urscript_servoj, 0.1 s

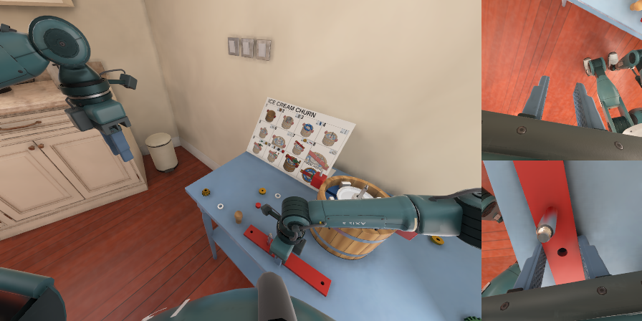R joints 75 28 -108 109 -111 72 -154, 358 -78 14, 0 -1 -100, 87 -49 0, 44. L joints 122 69 -101 111 107 -104 17, 387 331 331, 0 0 -100, -44 -90 0, 34. Torso joints 363. Base. Head 9 39. Camera 114 13 563, 77 12 -63, 15 -99 0
servoj([1.3175, 0.4888, -1.8766, 1.9017, -1.9339, 1.2633, -2.6927]) # right
rq_move(153) # right
servoj([2.1303, 1.2112, -1.7674, 1.9360, 1.8728, -1.8085, 0.2885]) # left
rq_move(176) # left
set_torso([0.363])
set_base([0.000, 0.000, 0.0000])
set_head([0.1505, 0.6796])

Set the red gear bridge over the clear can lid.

servoj([1.3570, 0.5162, -1.8374, 1.9509, -1.8941, 1.3093, -2.6050]) # right
rq_move(178) # right
servoj([2.1303, 1.2121, -1.7675, 1.9370, 1.8724, -1.8082, 0.2885]) # left
set_base([0.000, 0.000, -0.0001])
